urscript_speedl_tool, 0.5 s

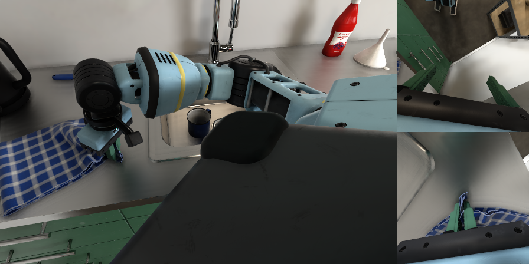R -209 421 326, -16 98 7, -40 0 -92, 7. L -459 167 -181, 0 100 0, -57 0 -82, 110. Camera 608, 0 73 69, 100 0 0

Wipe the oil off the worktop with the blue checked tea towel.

speedl(in_tool([-0.060, -0.076, 0.013, 0.00, 0.00, 0.00]), a=5) # right
rq_move(243) # right
speedl(in_tool([0.000, 0.000, 0.000, 0.00, 0.00, 0.00]), a=5) # left
rq_move(0) # left
